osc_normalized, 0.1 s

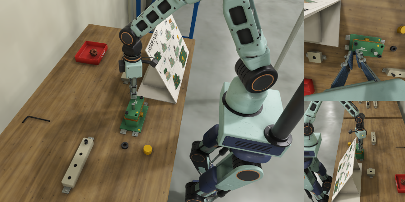R 459 -4 101, 1 0 -100, -38 92 0, 12. Base. Camera 254 703 822, 12 -68 -72, -98 -21 3

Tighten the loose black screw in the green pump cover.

[0.000, 0.000, 0.000, 0.000, 0.000, 0.000, 0.61, 0.000, 0.000, 0.000]
